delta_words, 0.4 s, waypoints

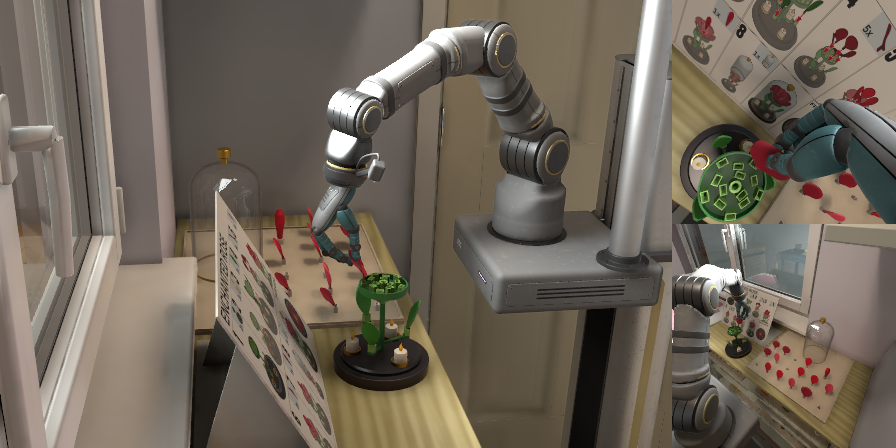R 30 519 1177, 48 87 5, -87 48 -9, 0, tips 13 35 104, 17 45 105, 3 45 104. Base. Camera 711, 0 37 93, 100 -1 0

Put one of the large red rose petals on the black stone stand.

R right 3 down 14 away 1 tipaway 0t502513494i499492497m501496499 B500500500
